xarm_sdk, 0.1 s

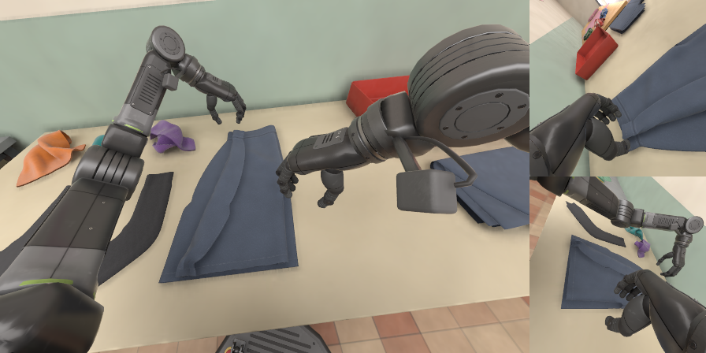R 391 10 132, 0 1 -100, 22 97 1, 45, tips 15 17 124, 21 77 125, 4 77 125, -12 77 122, -28 79 109. L 659 272 98, 10 4 -99, -33 94 1, 45, tips 15 -17 124, 21 -77 125, 4 -77 125, -12 -77 122, -27 -80 109. Base. Head 14 35. Camera 203 22 399, 62 20 -76, 24 -97 -6
right.set_servo_cartesian([391.3, 9.5, 131.6, 179.6, -0.4, 167.1])
right.set_gripper_position(398)
right.move_thumb(15.1, 16.8, 124.5)
right.move_index(21.1, 76.9, 125.3)
right.move_middle(4.1, 76.7, 125.3)
right.move_ring(-12.5, 77.2, 121.6)
right.move_little(-27.9, 79.1, 108.9)
left.set_servo_cartesian([658.6, 271.5, 97.9, 179.6, 6.0, -160.9])
left.set_gripper_position(398)
left.move_thumb(14.9, -16.8, 124.3)
left.move_index(21.0, -76.6, 124.9)
left.move_middle(4.2, -76.8, 125.5)
left.move_ring(-12.4, -76.9, 122.2)
left.move_little(-27.3, -79.6, 109.1)
base.move(0.0, 0.0, 0.0)
head.move(14.2, 35.5)

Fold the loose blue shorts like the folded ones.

right.set_servo_cartesian([402.6, -4.9, 131.5, 180.1, -0.2, 164.9])
right.move_thumb(15.0, 16.9, 124.5)
right.move_index(21.3, 77.3, 125.5)
right.move_middle(4.2, 76.7, 125.4)
right.move_little(-27.3, 78.6, 109.5)
left.set_servo_cartesian([653.9, 274.0, 100.7, 179.6, 6.0, -160.9])
left.move_thumb(15.0, -16.4, 124.4)
left.move_index(20.7, -77.2, 124.7)
left.move_middle(4.0, -77.4, 125.2)
left.move_ring(-12.4, -77.0, 122.1)
left.move_little(-27.2, -79.7, 109.1)
base.move(0.1, -0.2, 0.0)
